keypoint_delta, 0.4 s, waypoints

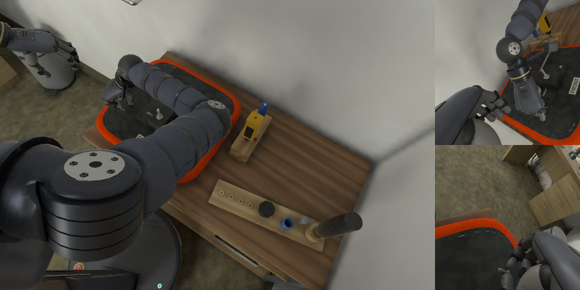R -276 797 514, 16 98 8, -99 16 5, 0, tips 18 37 105, 18 58 107, 6 44 65, -10 42 57, -22 41 52. L -403 602 505, 10 99 4, -92 10 -37, 61, tips 15 -9 125, 21 -85 126, 4 -85 125, -12 -86 122, -27 -88 109. Base. Camera 902, 5 90 43, 100 -6 0

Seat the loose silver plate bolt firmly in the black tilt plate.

R500498490523492511526494522t500502499i500498499m500500500r500499501l500500501 L500500500t500500500i500499500m500500500r500500500l500500500 B500500500
